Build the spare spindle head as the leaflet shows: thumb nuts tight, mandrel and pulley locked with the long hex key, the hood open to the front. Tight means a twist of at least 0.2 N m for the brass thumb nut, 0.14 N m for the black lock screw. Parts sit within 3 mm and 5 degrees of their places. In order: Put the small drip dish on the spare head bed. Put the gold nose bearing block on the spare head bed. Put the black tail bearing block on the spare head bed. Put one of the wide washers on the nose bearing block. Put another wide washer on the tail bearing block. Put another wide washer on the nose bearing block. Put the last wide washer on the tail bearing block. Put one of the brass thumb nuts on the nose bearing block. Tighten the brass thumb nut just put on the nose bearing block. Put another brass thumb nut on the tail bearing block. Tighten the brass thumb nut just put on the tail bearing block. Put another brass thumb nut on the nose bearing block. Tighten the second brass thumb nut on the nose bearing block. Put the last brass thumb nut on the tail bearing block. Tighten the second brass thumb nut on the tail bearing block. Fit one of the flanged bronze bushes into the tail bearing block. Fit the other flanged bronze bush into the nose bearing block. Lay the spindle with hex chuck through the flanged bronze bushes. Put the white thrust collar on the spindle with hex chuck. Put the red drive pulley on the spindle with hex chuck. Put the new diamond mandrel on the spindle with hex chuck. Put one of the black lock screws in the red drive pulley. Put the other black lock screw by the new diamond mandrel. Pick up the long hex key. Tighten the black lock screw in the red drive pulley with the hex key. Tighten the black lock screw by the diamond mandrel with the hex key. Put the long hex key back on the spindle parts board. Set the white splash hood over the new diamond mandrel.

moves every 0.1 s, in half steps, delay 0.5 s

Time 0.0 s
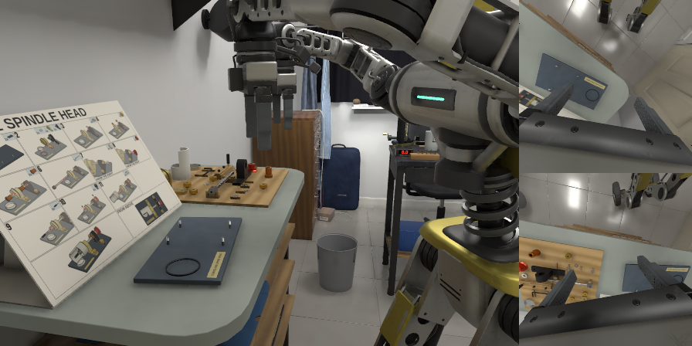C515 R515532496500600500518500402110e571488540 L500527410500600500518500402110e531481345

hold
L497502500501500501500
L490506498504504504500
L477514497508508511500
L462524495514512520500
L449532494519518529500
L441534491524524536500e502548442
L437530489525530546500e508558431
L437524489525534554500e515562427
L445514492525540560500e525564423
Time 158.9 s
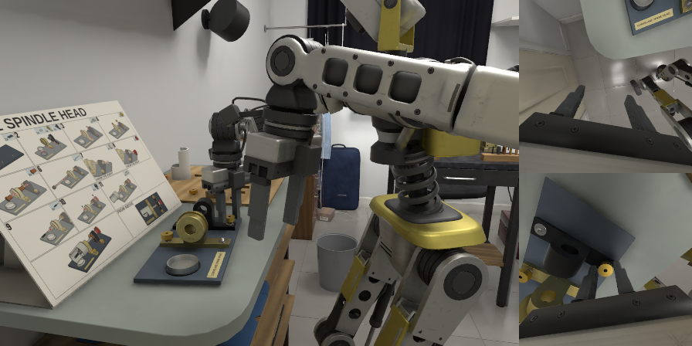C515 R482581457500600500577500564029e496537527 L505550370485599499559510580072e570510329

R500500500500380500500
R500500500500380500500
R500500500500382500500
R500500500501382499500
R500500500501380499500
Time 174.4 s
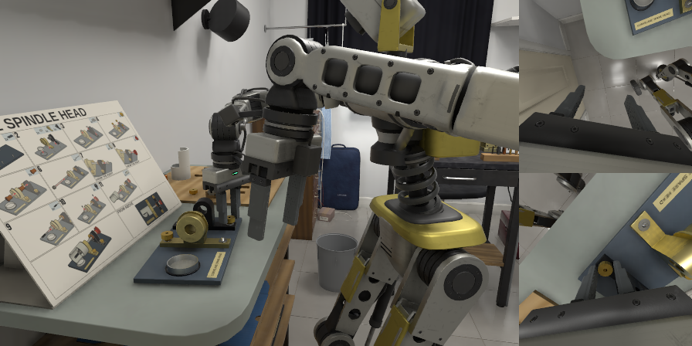C515 R482581457500600500443500418029e492523528 L505550370485599499559510580072e570511329

R500500500500380500500
R500500500501388499500
R500500500501430499500
R500500500500482500487
R500500500500544500500
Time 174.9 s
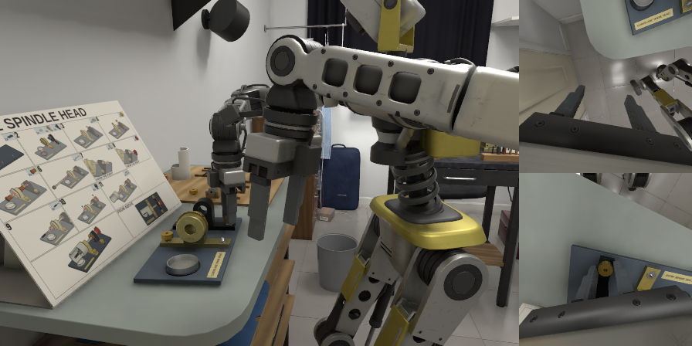C515 R482582457499600500547501412029e492520528 L505550370485599499559510580072e570511329

R500500500500592500500
R500500500500616500500
R500500500500620500500
R500500500499620501500
R500500500499620501500
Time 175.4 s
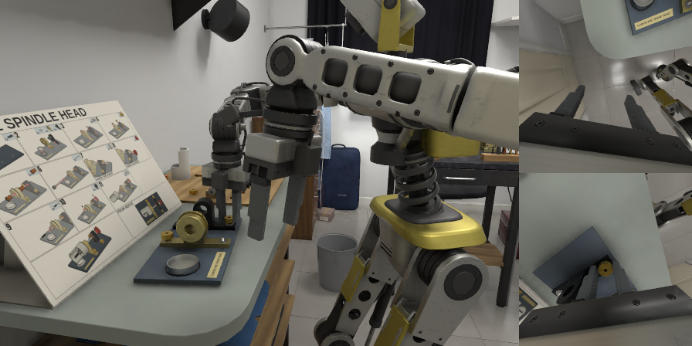C515 R482582457500600501590501456027e491518528 L505550370485599499559510580072e570511329

R500500500500620500500
R500500500500620500500
R500500500500620500500
R500500500500620500500
R500500500500618500500
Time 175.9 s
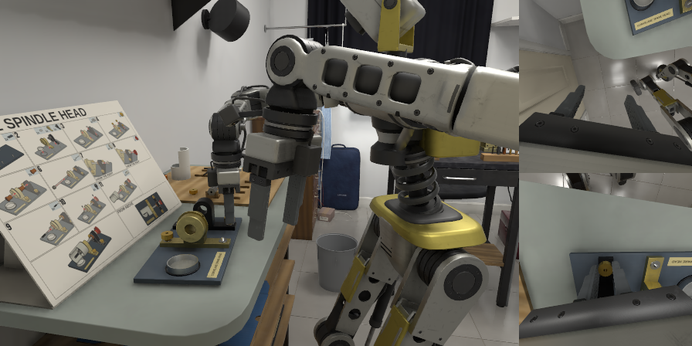C515 R482582457500600501513501401024e492521528 L505550370485599499559510580072e570511329

R500500500500618500500
R500500500500620500500
R500500500500620500500
R500500500501620501500
R500500500501620501500
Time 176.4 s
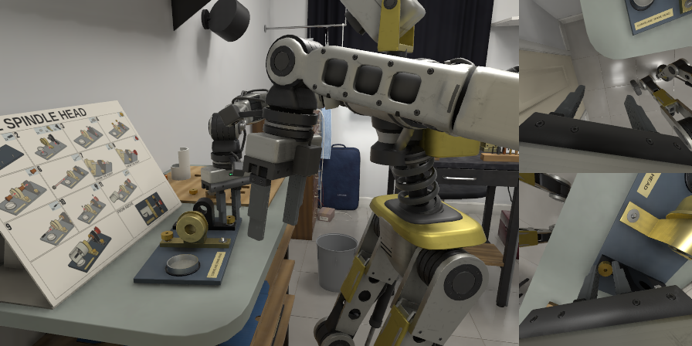C515 R482582457500600500418501443024e492524528 L505550370485599499559510580072e570511329

R500498500500620500500
R500498500500620500500
R500498500501620501500
R500498500501620501500
R500498500501620501500
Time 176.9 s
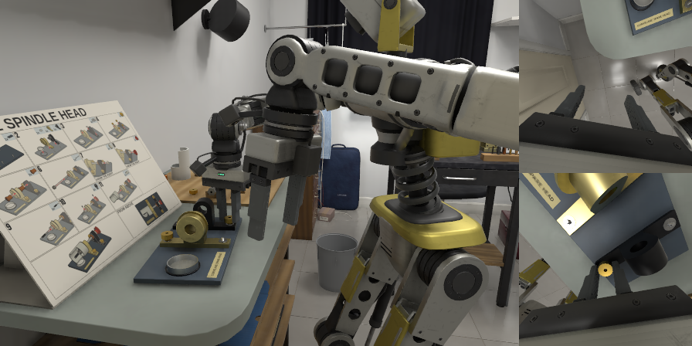C515 R482582457501600500417500556024e493527528 L505550370485599499559510580072e570511329

R500498500501618501500
R500498500500618500500
R500498500500620500500
R500498500500620500500
R500498500500612500500
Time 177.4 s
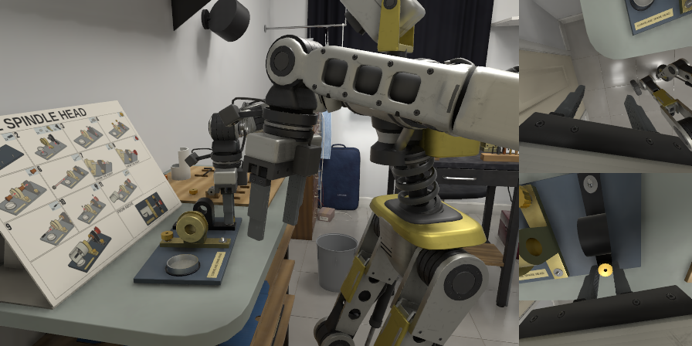C515 R482582457500600500501500600024e494532528 L505550370485599499559510580072e570511329

R500498500500572500500
hold
hold
hold
R500498500500452500510
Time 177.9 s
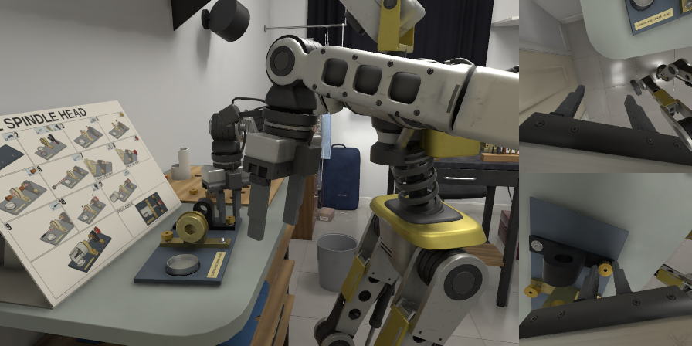C515 R482582457500600500594500535024e496537527 L505550370485599499559510580072e570511329

R500498500500404500504
R500498500500382500500
R500500500500382500500
R500502500500382500500
R500500500500380500500
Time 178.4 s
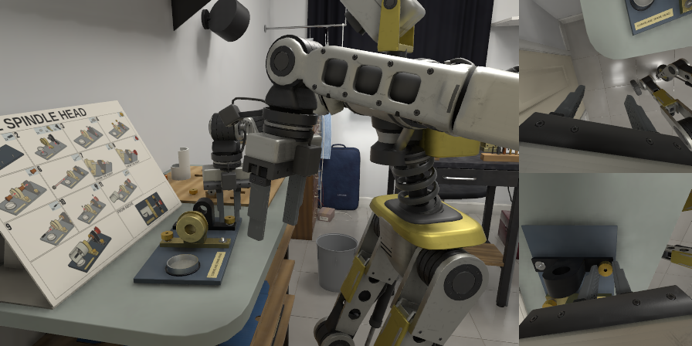C515 R482582457500600500598500518024e497539526 L505550370485599499559510580072e570511329

R501500501500380500500
R500500500500382500500
R500500500500382500500
R500500500500380500500
R500500500500380500500
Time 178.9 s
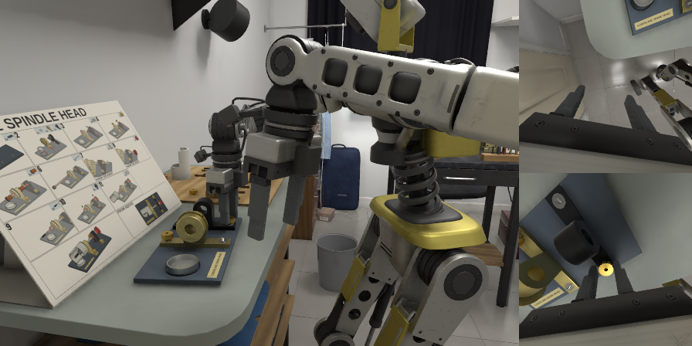C515 R482581457500600500542500591028e495534527 L505550370485599499559510580072e570511329

R500500500500382500500
R500500500500382500500
R500500500500388500500
R500500500500428500500
R500500500500482500488
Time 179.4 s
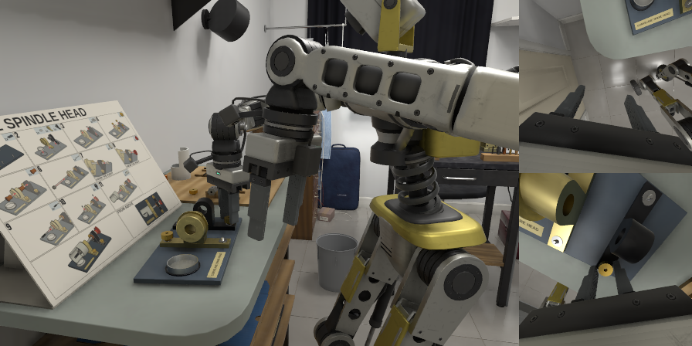C515 R482582457500600500430500572028e493529528 L505550370485599499559510580072e570511329

R500500500500544500500
R500500500500594500500
R500500500500616500500
R500500500500620500500
R500500500500620500490
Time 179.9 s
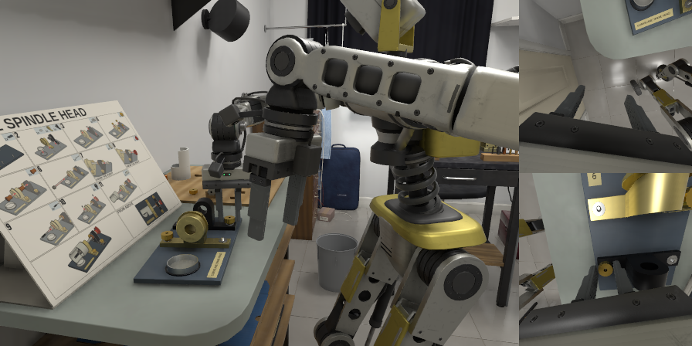C515 R482582457500600500400500494027e493525528 L505550370485599499559510580072e570511329

R500500500500616500500
R500500500500476500500
R500500500500430500490
hold
hold
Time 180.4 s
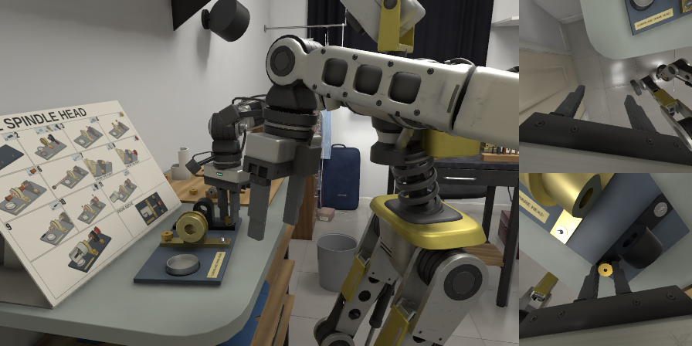C515 R482582457500600500431500573024e493528528 L505550370485599499559510580072e570511329

hold
R500500500500532500500
R500500500500564500500
R500500500500580500500
R500500500500582500500
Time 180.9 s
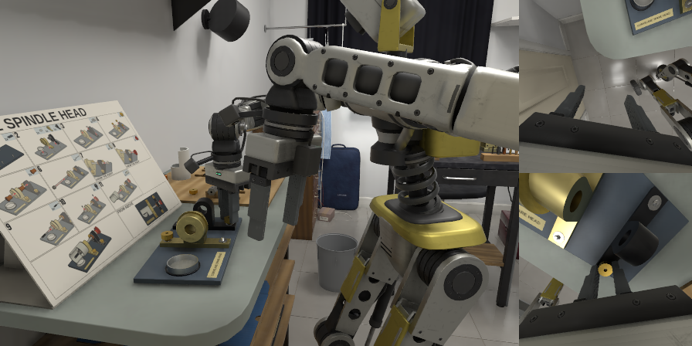C515 R482582457500600500432500573024e493529528 L505550370485599499559510580072e570511329

R500500500500582500500
R500500500500576500500
R500500500500548500500
hold
hold
